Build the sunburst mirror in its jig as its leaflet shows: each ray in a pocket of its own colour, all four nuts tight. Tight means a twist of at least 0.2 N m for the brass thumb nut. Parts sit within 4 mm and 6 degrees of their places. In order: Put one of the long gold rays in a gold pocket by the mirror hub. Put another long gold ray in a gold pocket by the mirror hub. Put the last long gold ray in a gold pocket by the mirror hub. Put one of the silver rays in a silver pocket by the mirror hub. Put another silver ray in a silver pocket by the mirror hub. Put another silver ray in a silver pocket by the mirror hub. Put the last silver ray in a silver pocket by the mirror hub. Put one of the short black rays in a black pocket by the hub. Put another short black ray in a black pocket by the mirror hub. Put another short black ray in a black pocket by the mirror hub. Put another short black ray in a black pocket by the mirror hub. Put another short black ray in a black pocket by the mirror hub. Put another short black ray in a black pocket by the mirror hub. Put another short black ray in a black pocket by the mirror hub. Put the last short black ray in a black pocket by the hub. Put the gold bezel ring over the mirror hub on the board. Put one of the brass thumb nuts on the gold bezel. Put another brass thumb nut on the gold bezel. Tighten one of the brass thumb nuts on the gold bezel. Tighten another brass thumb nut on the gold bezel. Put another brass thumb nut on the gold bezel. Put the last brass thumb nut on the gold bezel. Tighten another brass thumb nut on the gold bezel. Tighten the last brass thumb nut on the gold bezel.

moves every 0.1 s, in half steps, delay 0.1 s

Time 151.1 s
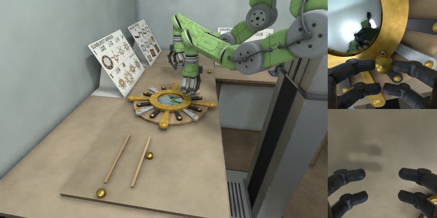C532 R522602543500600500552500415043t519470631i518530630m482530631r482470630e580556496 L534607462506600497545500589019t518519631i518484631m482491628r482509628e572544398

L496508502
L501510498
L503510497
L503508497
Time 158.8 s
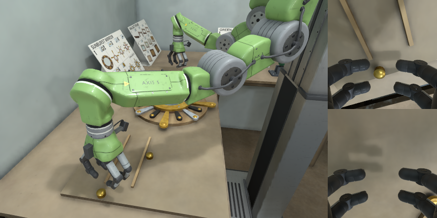C532 R522602543500600500552500415043t519470631i518530630m482530631r482470630e580557496 L463610337498600495589499454034t519525631i518475631m482475631r482525631e537545368

L482516468497470503500
L493506487499486502500
L498500499
R502500501 L500498503499500502500
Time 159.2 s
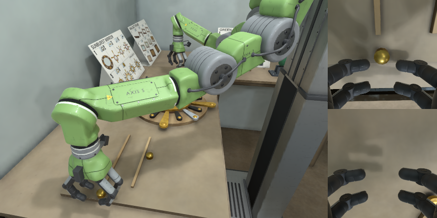C532 R522602543500600500552500415043t519470631i518530630m482530631r482470630e580557496 L459614329499600494598500479034t519525631i518475631m482475631r482525631e530541363

hold
L502500501
L502506501
L502514504
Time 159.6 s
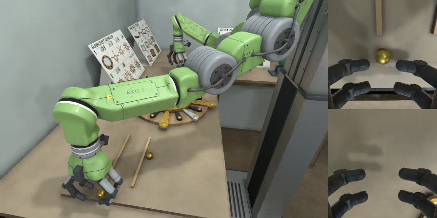C532 R522602543500600500552500415043t519470631i518530630m482530631r482470630e580557496 L459614329498600493598500479034t519525631i518475631m482475631r482525631e530542363

L502520504
L502522504
L502516501
L500508500
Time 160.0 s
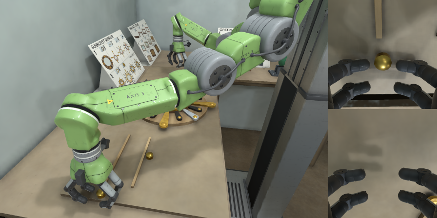C532 R522602543500600500552500415043t519470631i518530630m482530631r482470630e580557496 L459619330499600493598500479034t519525631i518475631m482475631r482525631e530542363

hold
hold
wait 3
L503498503
hold
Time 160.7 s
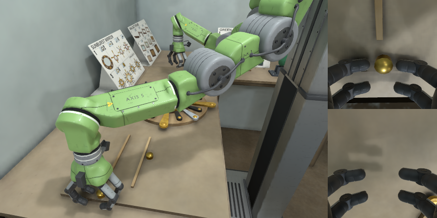C532 R522602543500600500552500415043t519470631i518530630m482530631r482470630e580557496 L459620330498600493598500479034t519525631i518475631m482475631r482525631e530543363

hold
L502498501
hold
R501500498t500503500i500497500m500497500r500503500 Lt500497500i500503500m500503500r500497500
R499500486500488500500t500505500i500495500m500495500r500505500 Lt500491500i500509500m500508500r500492500
R496502471500472500500t500501500i500499500m500499500r500501500 L503498500500498500500t500498499i500503499m500502499r500498499
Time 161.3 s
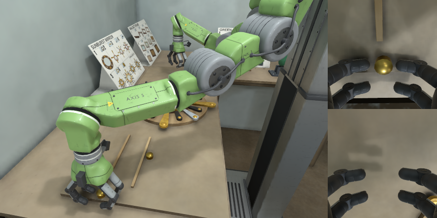C532 R522602543500600500552500415042t519471631i518529630m482530631r482471630e580557496 L459620330498600493598500479033t519524631i518476631m482476631r482524631e530543363

R489502450499452502500t500504499i500494498m500493498r500506498 Lt500494497i500510495m500510495r500490495
R483500429499434502500t500501500i500498500m500498500r500501500 Lt500489494i500517490m500517490r500483490
R479498408499416502500t500502499i500494498m500494498r500506498 Lt500485492i500522486m500522487r500478487
R476498396496402502500t500507497i500487495m500487495r500513495 Li500521487m500515492r500485492
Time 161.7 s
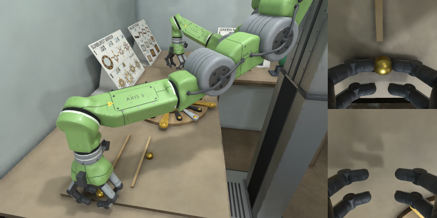C532 R519603533500600500577500436033t518475630i518524629m482524630r482476629e582557492 L459620330499600493598500479019t519518629i518483629m482487626r482513626e530543363

R476500393496398502500t500500501i500502501m500501501r500499501 Lt500484492i500525486m500510497r500490497
R476500393494398501500 L502494501
R475500392496398499500t500496502 L502482501
R475500392496396499500i500503501 L502468504t499487493i500522486m500508496r500492495
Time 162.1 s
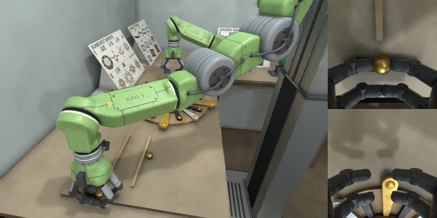C532 R514603511501600498600499503029t519477631i518522629m482522630r482479629e585555486 L459620330499600493598500479018t519517629i518482631m482494624r482506625e530543363

R475498392494396501500 L502454517499494502500t499489495i500519489m500504498r500495498
R473498393494398501500 L505446535500486500500t499492496i500515491m500501500r500498499
R473498393496398499500 L506436559500474500500t500493497i500513493m500499501r500501501
R473498390496398499500 L504434583501462498500t500495497i500511494m500497501r500503501e509492536
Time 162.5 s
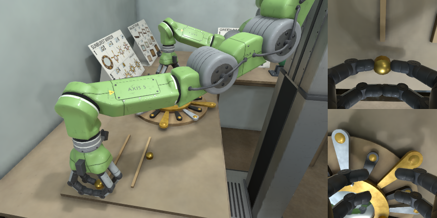C532 R508603488504600498571499570034t519475631i518525630m482524631r482476630e582552483 L459611333498600493599501484018t518517630i518482631m482494625r482506626e532542366

R475500392497398497500e477492487 L505458605501452498500t500496498i500509495m500496502r500504501e506494543
R474498396497400497500 L504484619501446498500i500508496m500496502r500504502
R475498407497412497500 L506498626501442498500r500502501
R479498424497428500500 L506500626501442498500t500494497i500511494m500501499r500499499
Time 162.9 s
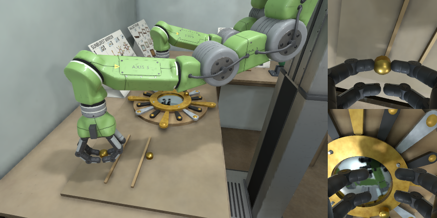C532 R502603465507600501504499600034t519475631i518525630m482524631r482476630e574549477 L460603353500600492599501516019t518518630i518482631m482490627r482510627e535540374

R489498447497450500500 L506498626501442498500t500493497i500512493m500503498r500497498
R494498469497470500500 L506498626503442500500i500513493m500504498r500496498
R499496486499486502500 L506498626502442501500t500492496i500514492m500503498
L507500627500442500500r500498499
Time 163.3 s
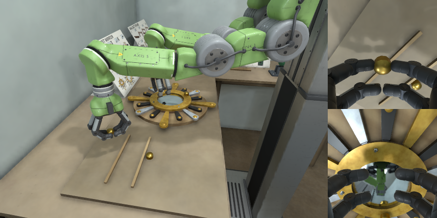C532 R499603453507600503465500594034t519475631i518525630m482524631r482476630e568547473 L460603379504600494584501555019t518518630i518482631m482492626r482508626e536538384

L506498626501442498500t501492497i500513493m500501500
L504496625503442500500t501493497
R502500501 L506498623502442501500i500512493r500500501e483484546
Re497496500 L505498620502442501500i500512494m500499501r500501501e482488547
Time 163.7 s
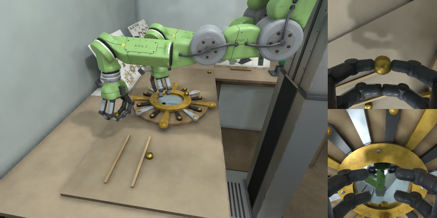C532 R499603452507600503463500593034t519475631i518525630m482524631r482476630e568547473 L461603406506600495554500584019t519517630i518482631m482493626r482507626e533533394

L507498606502450501500t500494498i500511494e482486545
L505496586502460501500i500510495m500498501r500502501
L506498559502472501500t499495498
L502498535502482501500i500509495
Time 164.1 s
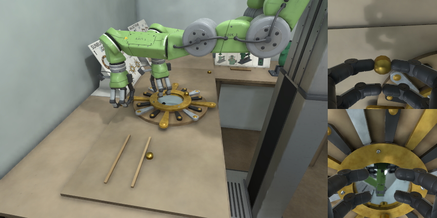C532 R499603452507600503464500593034t519475631i518525630m482524631r482476630e569546473 L462603428507600498521501598019t519518631i518482631m482492627r482508627e530530403

L503498515m500499500r500501500
L502498504e497506500
Li500510494r500500499
Lt501493497i500512494m500501499r500498499
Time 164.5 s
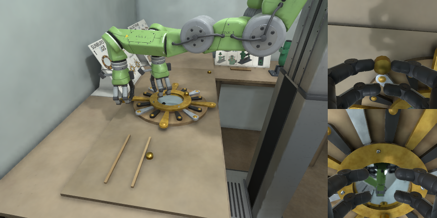C532 R499603452507600503464500593034t519475631i518525630m482524631r482476630e569546473 L462603433507600499513501599019t518518631i518482631m482491627r482510627e529529405

Lt501492496i500513493m500503499r500497499
Lm500503499r500497499 B493495500
B480487500
Lr500499500 B467479501
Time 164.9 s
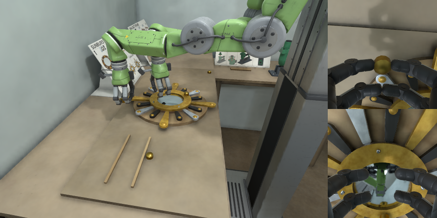C532 R499603453507600503464500593034t519475631i518525630m482524631r482476630e569547473 L463603433507600499513500599019t519517630i518482631m482492626r482507626e530530405

R515492507499500502500 Lt499494497i500512493m500499500r500501500 B457473501
R515492507 Li500511494r500502501 B452470501
Lt500494498m500498501 B452470500
B457473500
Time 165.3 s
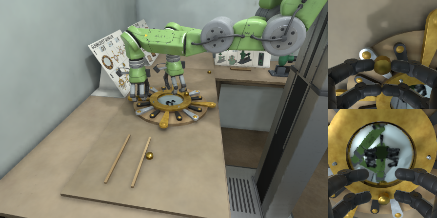C532 R518602460507600503463500593034t519475631i518525630m482524631r482476630e588547481 L482603440507600499513500599019t518518630i518482631m482492626r482508626e549530412

B467479501
Lt500494497 B480487501
hold
hold
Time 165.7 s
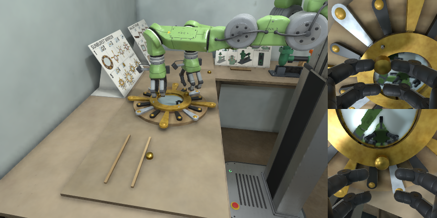C532 R534602467506600502463500593034t519475631i518525630m482524631r482476630e603546487 L498602447506600498513501599019t519518631i518482631m482491627r482509627e564530419

hold
Lt500493497m500501500r500499500
Li500512494m500501499r500499499
hold
